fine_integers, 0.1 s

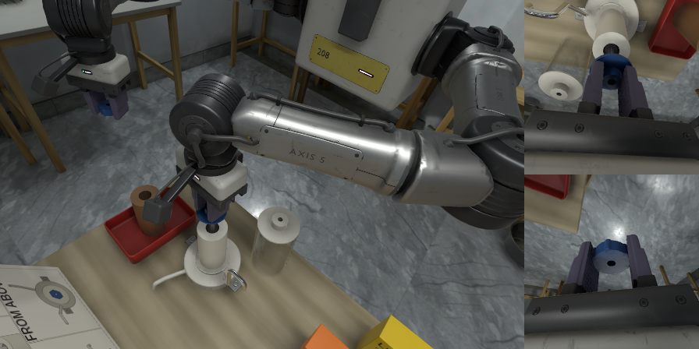R 574 -236 223, 0 0 -100, 50 -87 0, 35. L 575 64 202, 0 0 -100, 0 -100 0, 21. Camera 761 279 581, -57 -39 -72, -66 74 12
57356,-23639,22266,-30327,-8154,-22,3480,57537,6362,20242,-31400,-21,0,2084

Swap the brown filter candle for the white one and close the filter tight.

57355,-23635,22353,-30327,-8153,-25,0,57530,6376,18490,-31410,-21,-12,25
